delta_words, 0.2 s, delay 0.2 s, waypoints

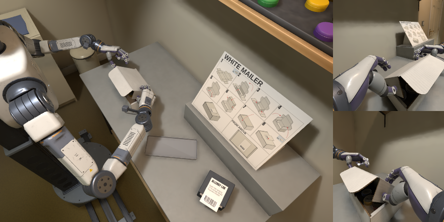R -136 880 720, -37 59 71, 47 -55 70, 35, tips 14 24 124, 24 73 125, 7 74 126, -10 41 60, -22 40 55. L -255 849 904, 46 74 -49, -89 43 -18, 57, tips 15 -10 124, 24 -82 125, 6 -83 125, -10 -40 66, -21 -39 59. Base. Camera 997, 0 82 57, 100 0 0

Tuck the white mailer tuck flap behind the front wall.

R left 1 down 1 cw 1 open 1t501498500i500499500m500499500r500500504l500499502 L left 20 up 30 near 20 tipaway 14 ccw 16 tipleft 16 close 1t500500500i500500501m500500500l501500500 B500500500
